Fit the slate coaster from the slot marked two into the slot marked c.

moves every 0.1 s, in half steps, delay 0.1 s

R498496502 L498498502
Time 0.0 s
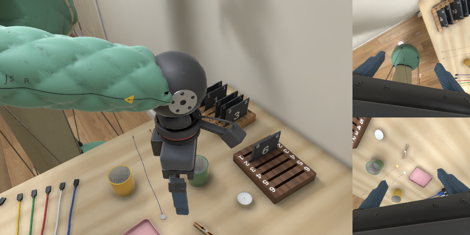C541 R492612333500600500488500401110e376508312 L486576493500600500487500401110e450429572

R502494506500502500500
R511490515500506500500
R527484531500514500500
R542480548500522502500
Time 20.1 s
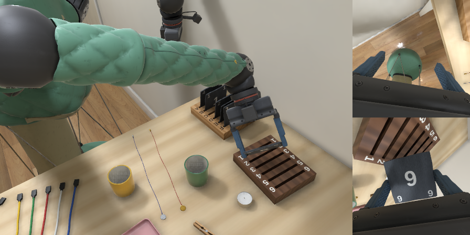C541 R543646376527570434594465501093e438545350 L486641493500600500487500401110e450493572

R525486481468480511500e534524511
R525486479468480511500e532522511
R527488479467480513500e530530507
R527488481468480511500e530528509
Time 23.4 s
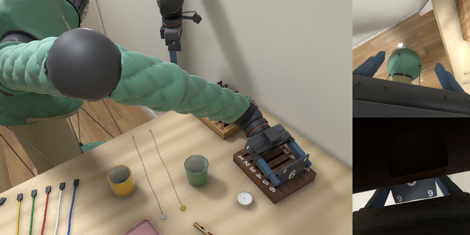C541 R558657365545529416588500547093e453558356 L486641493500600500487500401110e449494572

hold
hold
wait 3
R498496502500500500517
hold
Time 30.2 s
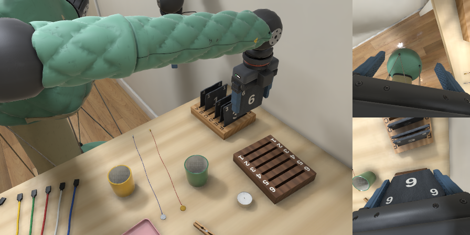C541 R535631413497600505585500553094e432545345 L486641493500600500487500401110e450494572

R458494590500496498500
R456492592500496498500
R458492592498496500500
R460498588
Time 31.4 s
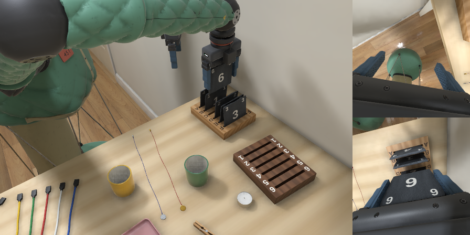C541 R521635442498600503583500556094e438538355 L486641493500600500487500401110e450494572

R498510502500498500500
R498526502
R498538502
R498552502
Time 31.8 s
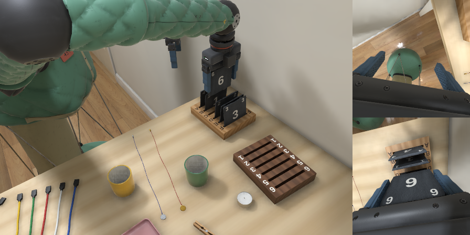C541 R521642442498600503582500557094e440540355 L486641493500600500487500401110e450494572

R498558504
R498556504
R498546504500500498500
R498532504
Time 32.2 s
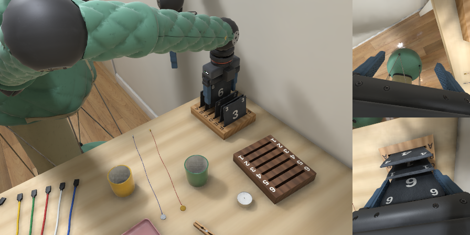C541 R520652442498600503582500557094e444544356 L486641493500600500487500401110e450494572

R498516502
R498506502
hold
hold
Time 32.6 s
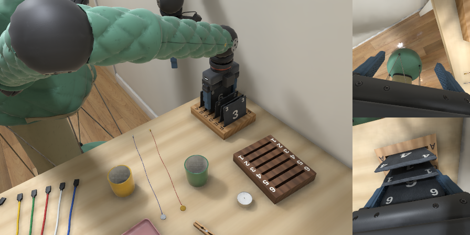C541 R520655443498600503582500557094e445545356 L486641493500600500487500401110e450494572

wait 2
R498498502
R498502502
R498506502500500502500
R498506504
R498506504
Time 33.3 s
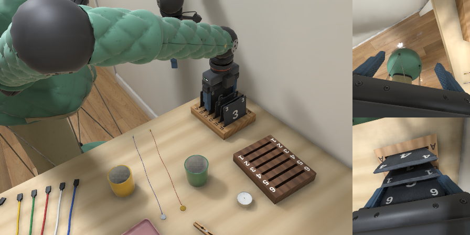C541 R520657443497600503582500557094e446546356 L486641493500600500487500401110e450494572

R498506502
R498508502
R498508502
R498508502
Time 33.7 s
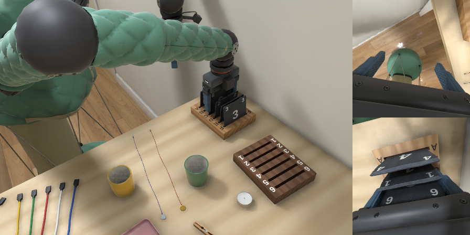C541 R520659443497600503583500556094e447546357 L486641493500600500487500401110e450494572

R498508502
R498506502
R498506502
R498506502
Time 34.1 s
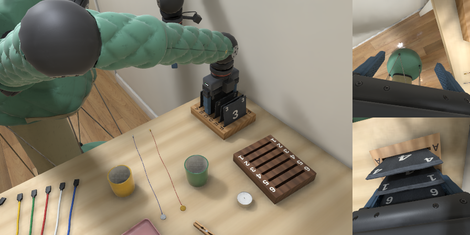C541 R520661443497600503582500557094e447547357 L486641493500600500487500401110e450494572

R498506502
hold
R498496502
hold
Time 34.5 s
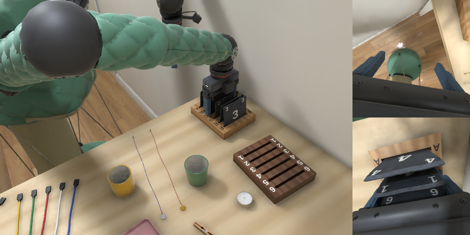C541 R520662443498600503583500557094e448548357 L486641493500600500487500401110e450494572

hold
hold
hold
hold
R498498502500500500516
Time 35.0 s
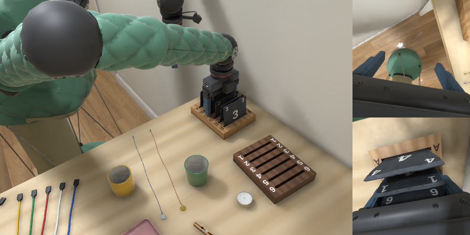C541 R520662443497600503583500556094e448547357 L486641493500600500487500401110e450494572

hold
hold
hold
R498494502
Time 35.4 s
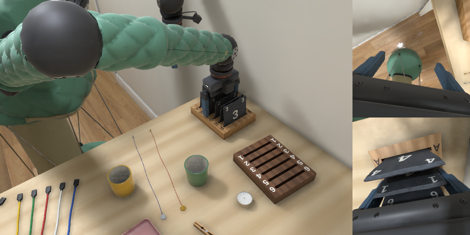C541 R520662443497600503583500556110e448548357 L486641493500600500487500401110e450494572

R498488502
R498478502
R500464500
R500452500
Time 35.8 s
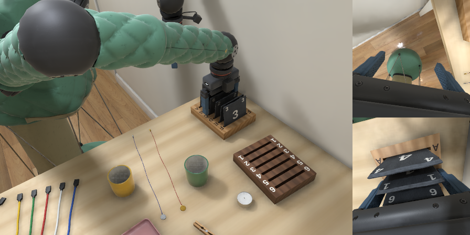C541 R520657442497600503583500556110e446546356 L486641493500600500487500401110e450494572

R500446500
R500446502
R500446500
R500444500
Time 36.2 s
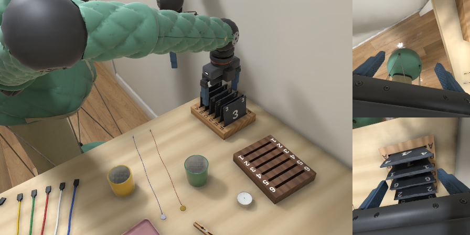C541 R521648442497600503583500557110e442542356 L486641493500600500487500401110e450494572

R500432500
R500424502
R498426502
R498440502
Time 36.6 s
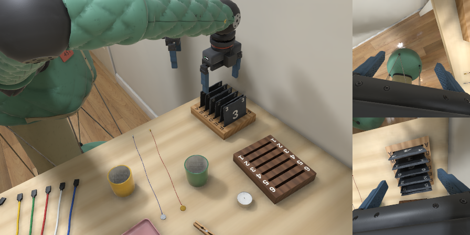C541 R521632442498600503583500556110e438537355 L486641493500600500487500401110e450494572

R498458502
R500472500
hold
hold
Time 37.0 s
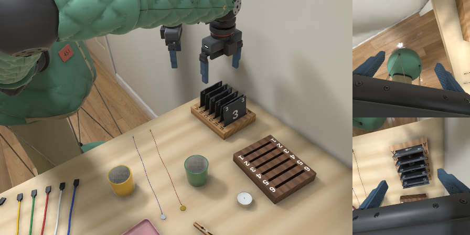C541 R521628442497600503583500556110e436535355 L486641493500600500487500401110e450494572

hold
R498496504
hold
hold
hold
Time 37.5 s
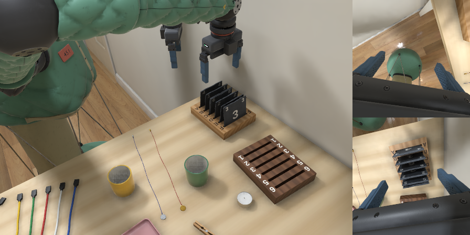C541 R521628442497600503583500556110e436535355 L486641493500600500487500401110e450494572

hold
hold
hold
hold
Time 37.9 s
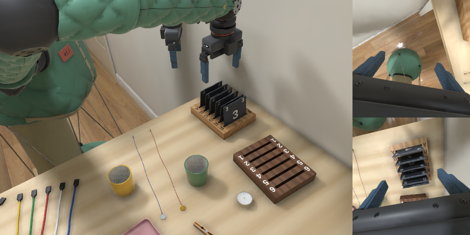C541 R521628442497600503583500556110e436535355 L486641493500600500487500401110e450494572

hold
hold
hold
hold
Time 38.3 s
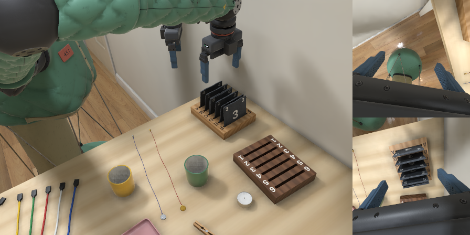C541 R521628442497600503583500556110e436535355 L486641493500600500487500401110e450494572

done
